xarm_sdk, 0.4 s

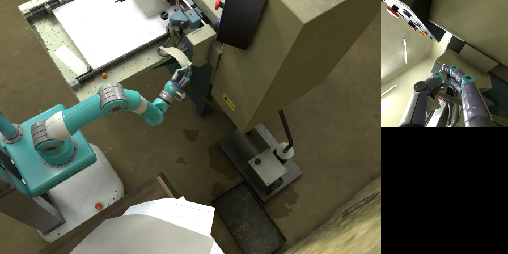R 648 -45 916, 88 28 38, 47 -39 -79, 0, tips 0 -2 123, 10 2 123, -10 5 124. Camera 107 -651 2163, 30 28 -91, 81 -58 8
arm.set_servo_cartesian([647.5, -45.4, 915.8, -64.4, -28.6, -85.3])
arm.set_gripper_position(0)
arm.move_thumb(0.0, -1.9, 122.5)
arm.move_index(9.7, 1.9, 123.4)
arm.move_middle(-9.7, 4.7, 124.0)

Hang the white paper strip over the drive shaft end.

arm.set_servo_cartesian([647.1, -46.5, 915.4, -67.8, -20.4, -85.4])
arm.set_gripper_position(200)
arm.move_thumb(0.0, -21.6, 122.0)
arm.move_index(9.7, 20.3, 122.9)
arm.move_middle(-9.7, 20.2, 122.6)
